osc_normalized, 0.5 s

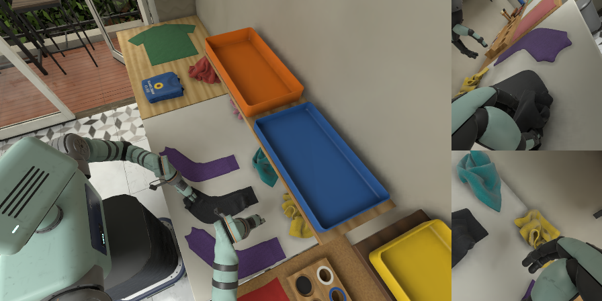R 554 -172 882, 0 0 -100, 100 -1 0, 52, tips 13 7 104, 18 72 105, 3 72 105. L 379 54 794, 3 -5 -100, -58 81 -5, 11, tips 14 -35 102, 17 -66 105, 4 -51 104. Base. Camera 403 -276 1696, 21 46 -86, 91 -40 1

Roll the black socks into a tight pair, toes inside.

[0.000, 0.000, 0.000, 0.000, 0.000, 0.000, -0.28, 0.000, 0.000, 0.000, 0.000, 0.000, 0.000, 0.000, 0.000, 0.000, -0.027, 0.033, -0.001, 0.000, 0.000, 0.000, 0.34, -0.009, 0.166, 0.045, 0.006, -0.016, 0.002, -0.002, -0.091, 0.021, 0.000, 0.000, 0.000]
